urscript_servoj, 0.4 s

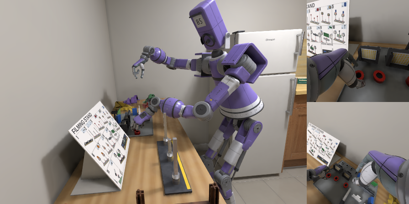R joints 116 71 -69 103 -94 74 -141, 527 -289 1162, 0 26 -97, 100 0 0, 11, tips 15 28 124, 15 65 125, 6 43 74, -10 41 65. L joints 65 1 -54 74 2 -67 87, 602 -98 845, 17 -41 -90, -93 -38 0, 33, tips 15 -13 124, 15 -80 125, 6 -43 75, -10 -40 66. Torso joints 450. Base. Camera 737 929 1283, -24 -94 -25, -96 26 -6
servoj([2.0315, 1.2325, -1.2011, 1.8029, -1.6330, 1.2983, -2.4676]) # right
rq_move(225) # right
set_thumb([0.015, 0.028, 0.124]) # right
set_index([0.015, 0.065, 0.125]) # right
set_middle([0.006, 0.043, 0.074]) # right
set_ring([-0.010, 0.041, 0.065]) # right
servoj([1.1334, 0.0119, -0.9489, 1.2935, 0.0277, -1.1713, 1.5191]) # left
rq_move(166) # left
set_thumb([0.015, -0.013, 0.124]) # left
set_index([0.015, -0.080, 0.125]) # left
set_middle([0.006, -0.043, 0.075]) # left
set_ring([-0.010, -0.040, 0.066]) # left
set_torso([0.450])
set_base([0.000, 0.000, 0.0000])

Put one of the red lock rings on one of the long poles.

set_index([0.016, 0.065, 0.125]) # right
set_ring([-0.010, 0.041, 0.066]) # right
servoj([1.1234, 0.0098, -0.9512, 1.2671, 0.0162, -1.1403, 1.5214]) # left
set_middle([0.006, -0.043, 0.074]) # left
set_ring([-0.010, -0.040, 0.067]) # left
set_base([0.000, 0.000, 0.0001])
